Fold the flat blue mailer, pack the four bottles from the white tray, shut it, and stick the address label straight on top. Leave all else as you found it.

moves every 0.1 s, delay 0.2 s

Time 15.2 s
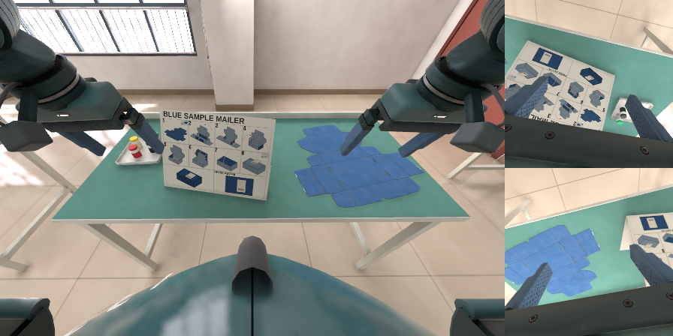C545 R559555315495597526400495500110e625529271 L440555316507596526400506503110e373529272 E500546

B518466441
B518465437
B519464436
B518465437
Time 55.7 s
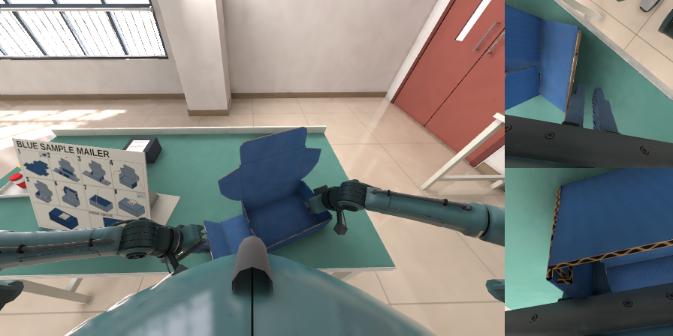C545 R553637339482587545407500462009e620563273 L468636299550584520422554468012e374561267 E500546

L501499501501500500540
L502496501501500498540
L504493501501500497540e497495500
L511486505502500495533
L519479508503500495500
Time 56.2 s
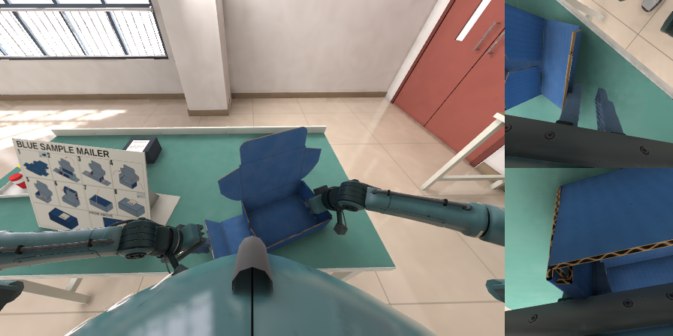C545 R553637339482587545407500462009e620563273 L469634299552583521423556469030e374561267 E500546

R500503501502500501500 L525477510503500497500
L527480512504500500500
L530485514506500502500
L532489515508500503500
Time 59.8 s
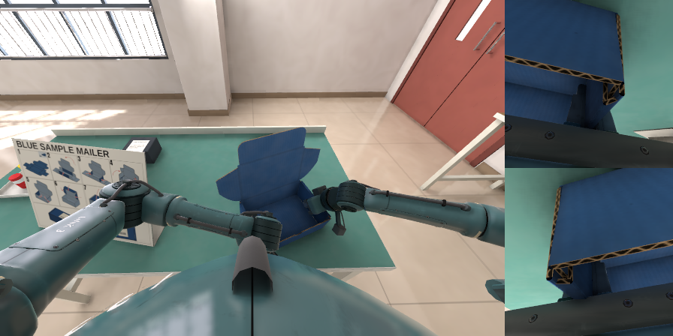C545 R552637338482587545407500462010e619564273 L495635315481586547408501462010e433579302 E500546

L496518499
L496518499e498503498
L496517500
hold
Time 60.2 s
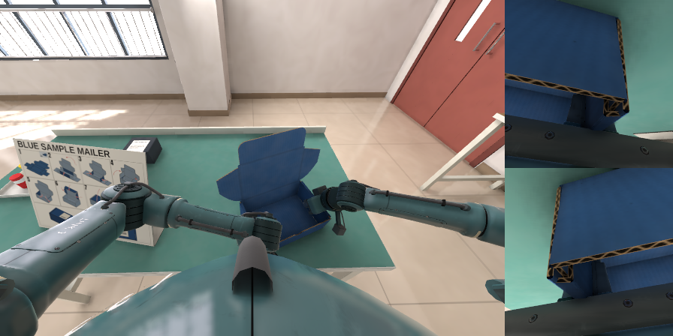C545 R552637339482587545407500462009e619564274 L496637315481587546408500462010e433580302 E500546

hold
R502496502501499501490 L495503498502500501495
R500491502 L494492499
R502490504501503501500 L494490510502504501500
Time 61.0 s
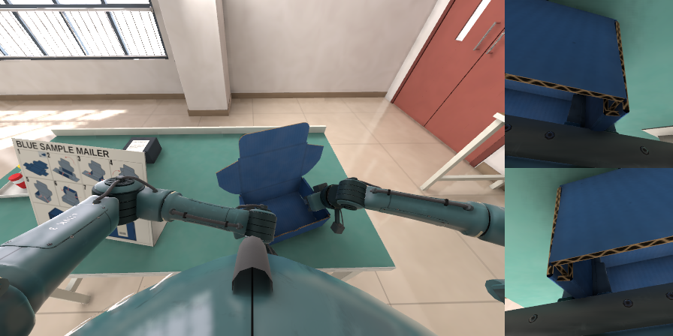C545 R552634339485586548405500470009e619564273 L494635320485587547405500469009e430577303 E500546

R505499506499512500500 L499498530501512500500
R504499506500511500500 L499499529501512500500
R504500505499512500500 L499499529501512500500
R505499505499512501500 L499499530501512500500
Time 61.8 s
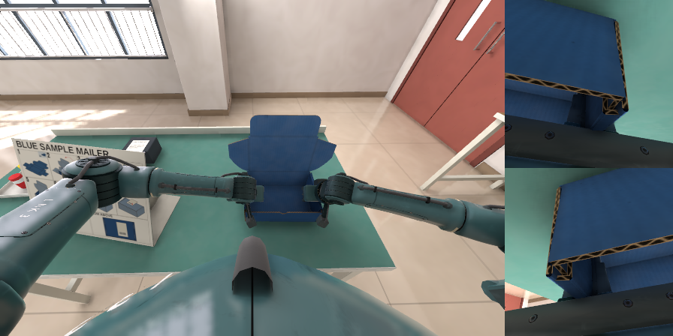C545 R555633344502586551400500504009e615568277 L494634344501587550400499503009e422566307 E500546

R503500501499500500500 L497500501
hold
hold
hold
L498500501e500486505
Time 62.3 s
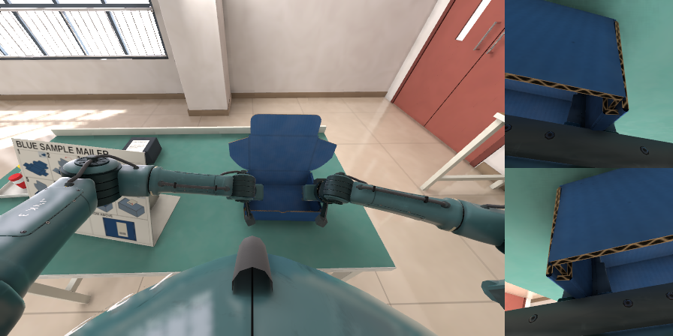C545 R555633344502586550400500504009e615568277 L494634345501587549400500504009e422565307 E500546

Le504473510
L498499501501501500500e506468511
Le509468510
L498500500e512468509
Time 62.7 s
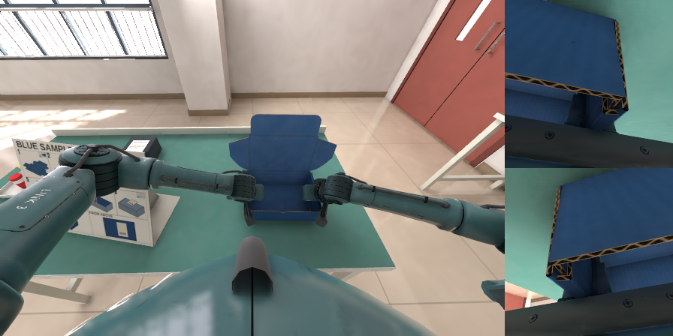C545 R555633344502586551400500504009e615568277 L494634345502587549400500504009e425557310 E500546

Le515467508
Le516469506
R503500500
hold
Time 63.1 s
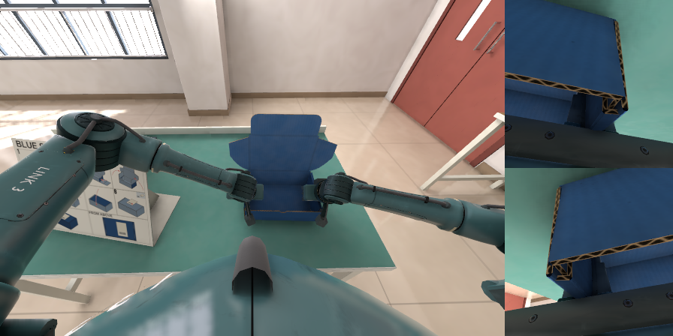C545 R555633344502586551400500504009e615568277 L494634345502587549400500504009e430546313 E500546

hold
L497500501
hold
B500501499
B499503498
B498507495
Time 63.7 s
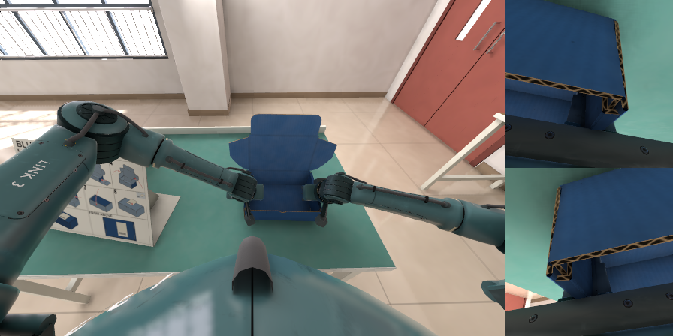C545 R555633344502586550400500504009e615568277 L494634345501587549400500504009e432542314 E500546

B497511491
B496515488
B495519485
B494523482
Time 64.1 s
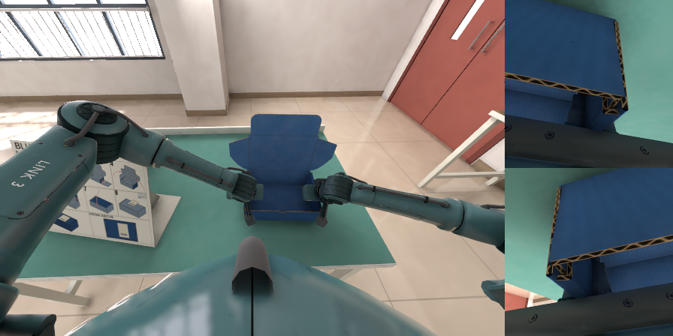C545 R555633344502586550400500504009e614568277 L494634345501587549400500504009e432542314 E500546

B493526479
B493529477
B492531475
B492533473
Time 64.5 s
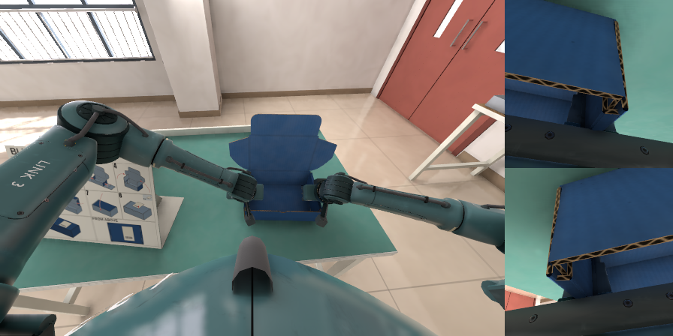C545 R555633344502586550400500504009e614568277 L494634345501587549400500504009e432542314 E500546

B491535471
B491537470
B491538470
B491539470
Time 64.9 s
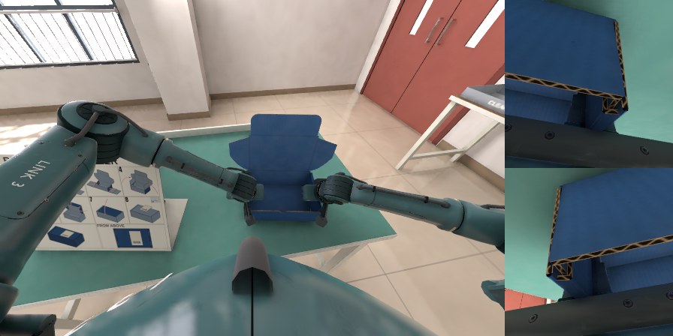C545 R555633344502586550400500504009e614568277 L494634345501587549400500504009e432542314 E500546

B491538469
B491538470
B491537471
B491535472
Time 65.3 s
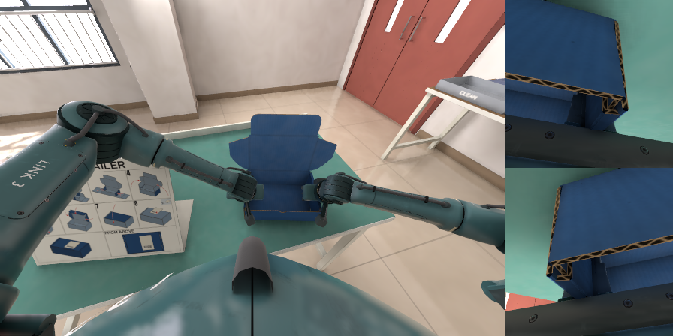C545 R555633344502586550400500504009e615568277 L494634345501587549400500504009e432542314 E500546

B492533473
B492531475
B493528477
B494525480
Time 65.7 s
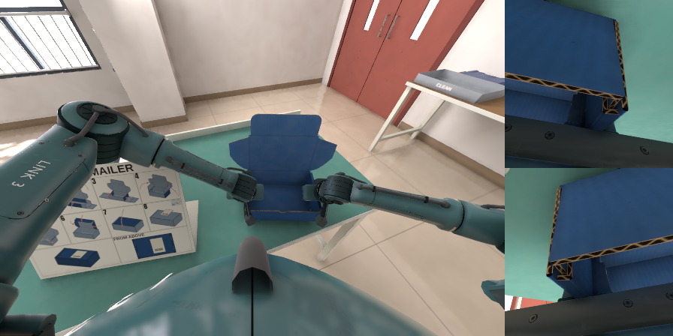C545 R555633344502586550400500504009e616568279 L494634345501587549400500504009e433542314 E500546

B495522483
B495518485
B496514488
B497510492
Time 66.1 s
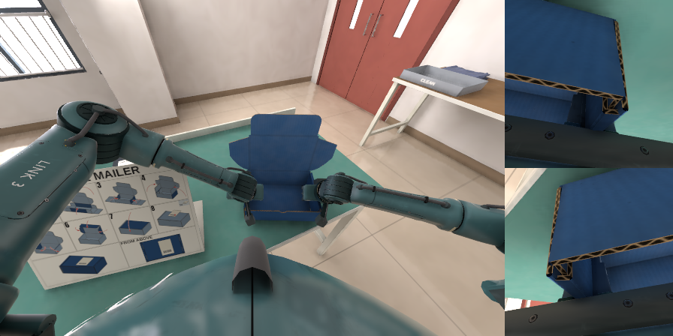C545 R555633344502586550400500504009e615568277 L494634345502587549400500504009e433542314 E500546

B499506496
hold
hold
hold
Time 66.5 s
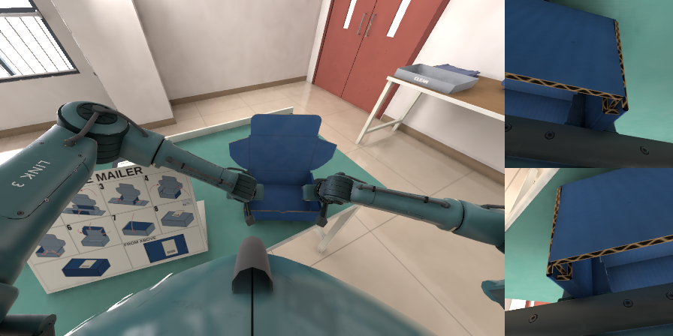C545 R555633344502586550400500504009e615568277 L494634345501587549400500504009e433542314 E500546

hold
R500507500500500500500 L499507500500500500500
R501512500 L499512500
R501509500 L499509500
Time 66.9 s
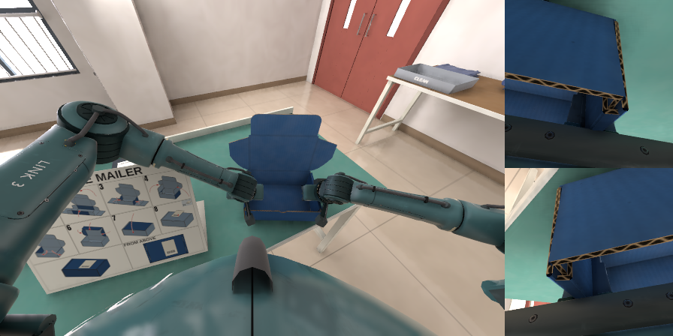C545 R555634344502586550400500504009e614569277 L494635345501587549400499504009e433543314 E500546

R501503500 L499503500
hold
hold
R501502500500500500521 L499501500501501500540
L499501500501501500540
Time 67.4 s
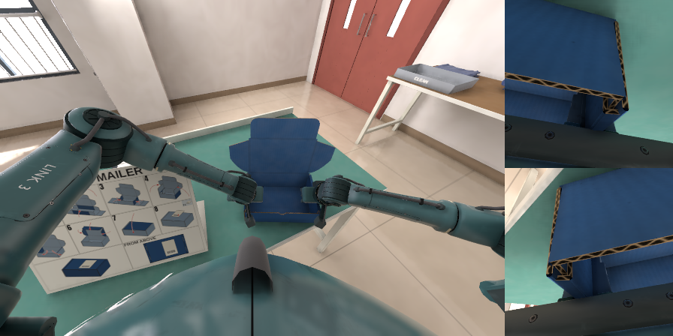C545 R555636344502587550400500504009e614570277 L494637345501587549400500503009e433545314 E500546

L499501500501501500540
L499502500501500500539
hold
L500502500
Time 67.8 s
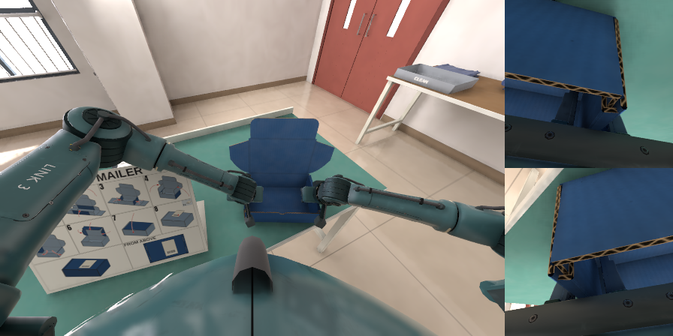C545 R555636345503587550400501504030e614569277 L494637345501587549400500504037e433545314 E500546

hold
hold
R500489494499500501500 L500489494499501500500
R501466484497500501500 L499466484497501500500e490474500
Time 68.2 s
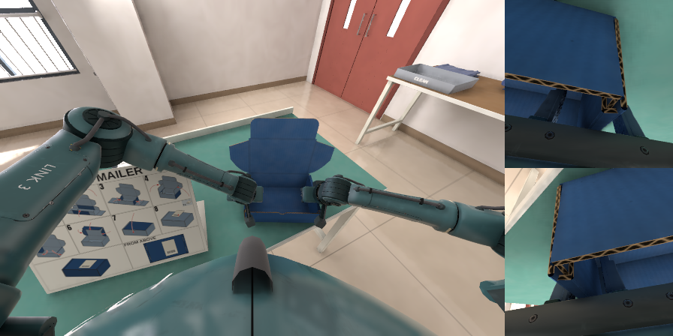C545 R555636345503587550400501504030e614569277 L494637345501587549400499503058e433545314 E500546

R502447478496497500500e508486495 L498446478496500500500e486460498
R505442478494493499500e517470493 L496441476495500500500e484457495
R513447484493486498500 L493442478495499500500e482460492
R521453494493476497500 L488441482496499500500e478460488
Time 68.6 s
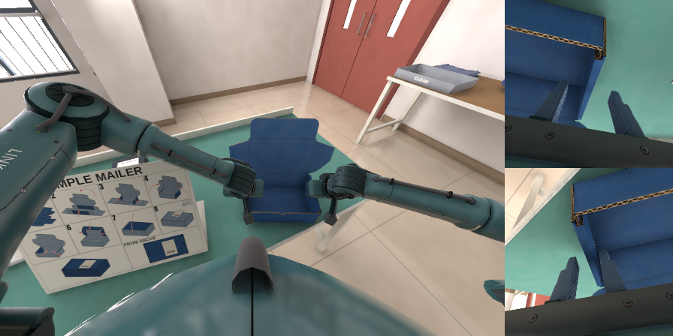C545 R556620337501589545400500502030e618564275 L493620338501589545400500504058e429534314 E500546

R526462499493469496500 L483443483496499500500e474463484
R528467503493467496500 L479443484497498500500e471466480
R527471507494467496500 L475444485497498501500e468468476
R524474510495467497500 L471446485497498501500e465472472
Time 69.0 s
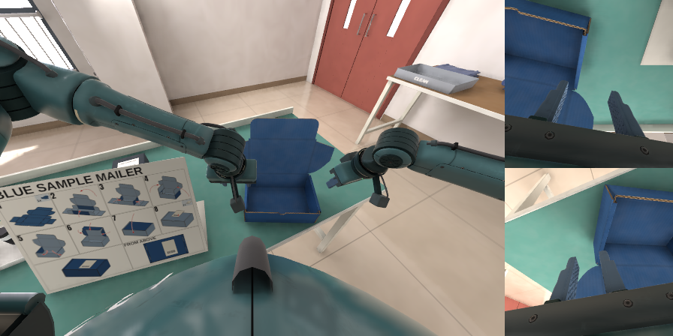C545 R567600335489594532408503460030e627548266 L485593329501592539400500502058e415514306 E500546

R519478515496467499500 L465452484497498500500e460479467
R514482520497466500500 L456460483497498500500
R509487525498466501500 L449470483497499500500
R506490528499467502500 L443479483497499500500
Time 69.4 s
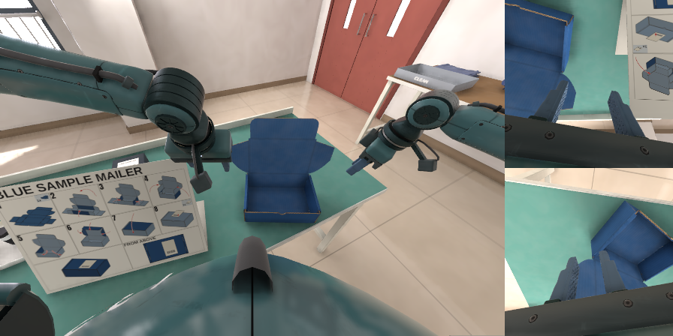C545 R576590341478596518439501421030e626545268 L470572323500593536400500499058e398505292 E500546

R505491530499467503500 L440487484497498501500
R506491530499466503500 L439494484e455527446
R504494523500474502500 L438499485498499501500e460534442
R502497511500488501500 L438500485498498500500e467541441
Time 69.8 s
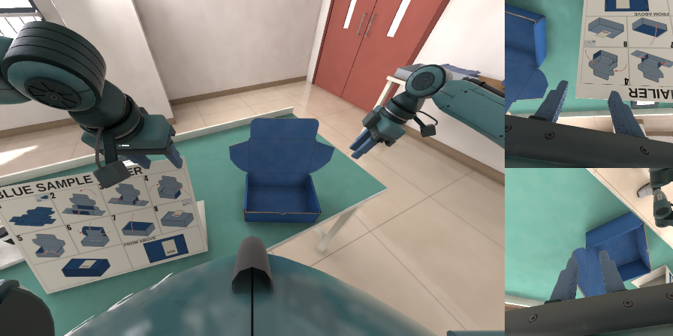C545 R578585354468595502485497401030e618545282 L445566316499594533400500498058e376514270 E500546

R501500502 L438500484498498500500
L437500484498499501500
L437501485498499501500
L437501485497498501500
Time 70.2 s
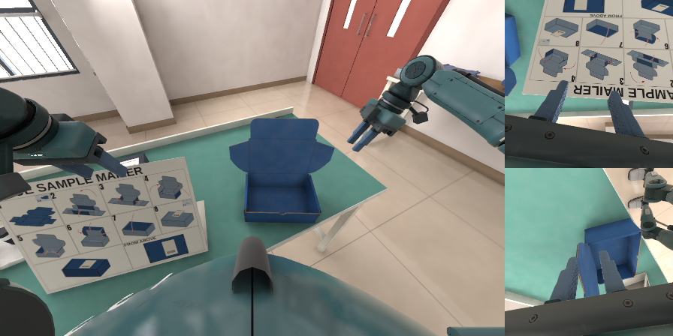C545 R579584356467594498496496400030e615545286 L419566309499595530400500496058e365533245 E500546

L437501485e503536462
L437501484498499501500e506533469
L438501485498499500500e506522472
L438501485498498500500e506507475
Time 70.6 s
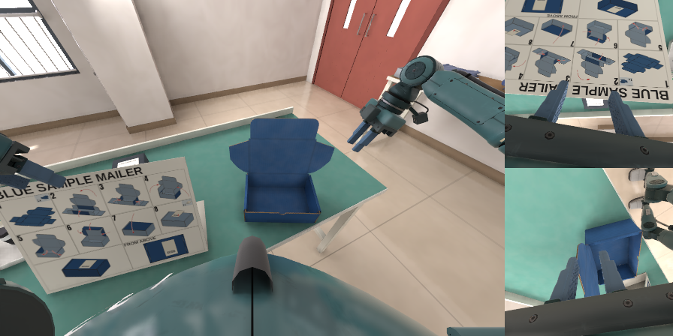C545 R579585356467594498496497400030e615545286 L392566303499596528400500495058e365549228 E500546

L437502485498498501500e505495474
L437502485498499501500e504491477
L437507487499499501500
L438513491501498501500
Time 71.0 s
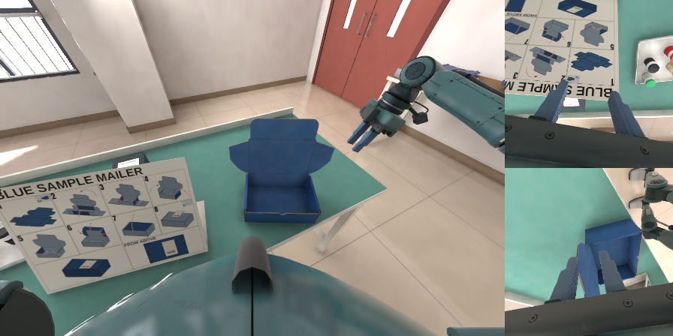C545 R579585356467594498496497400030e615545286 L365567297499597525400501493058e367550217 E500546

L441522495502498502500
L445531499503498502500
L451540504506498502500e501505498
L458547509508498502500e501508500
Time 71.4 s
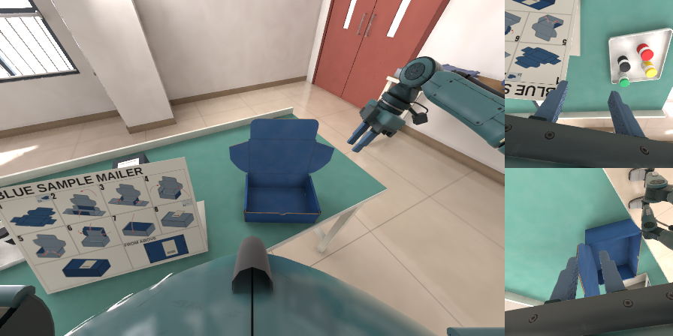C545 R579585356467594498495497400030e615545286 L341576294498596527400500491058e368549215 E500546

L465551513508498502500e500507503
L469553515509498502500e499505506
L471555516510498502500e498506510
L472555516510499502500e498506514
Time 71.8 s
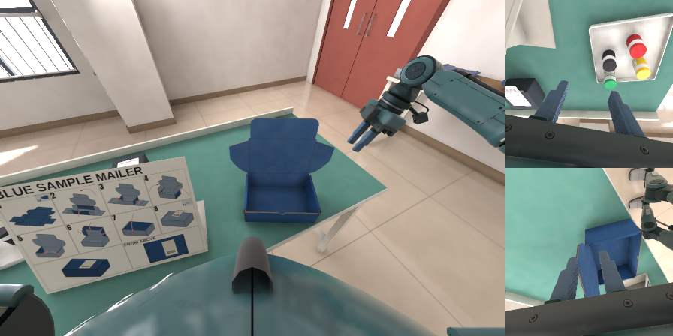C545 R579584356467594498495497400030e615545286 L325597300496592538401501488058e368551216 E500546

L478542512507499502500
L488519505504499502500
L497504501
hold
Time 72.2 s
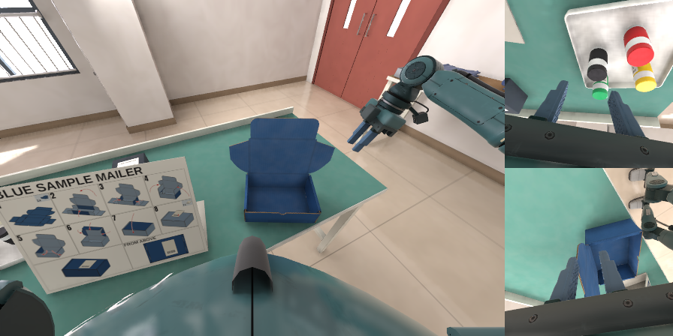C545 R579584356467594498495496400030e615545286 L317614304494588547401500487058e367553221 E500546

hold
L495512510
L491522517
L492522513e494485526
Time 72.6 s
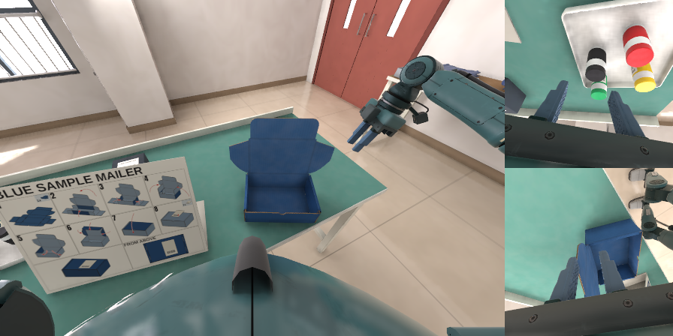C545 R579584356467594498496497400030e615545286 L317615305494587548401500487058e367553221 E500546

L496518505e494478522
L498517501e495475523
L499519502
L500519502
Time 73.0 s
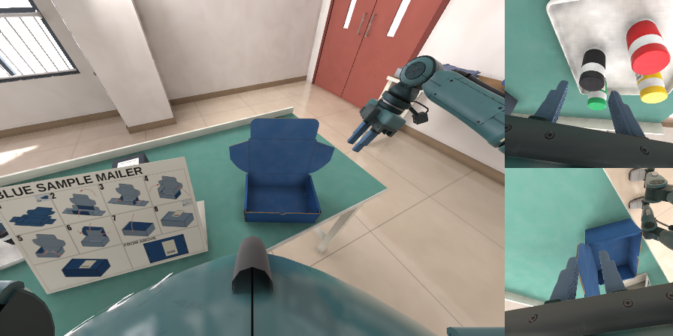C545 R579584356467594498496497400030e615545286 L314624309494588548401500487058e365547232 E500546

L500516501
L500509500
hold
hold
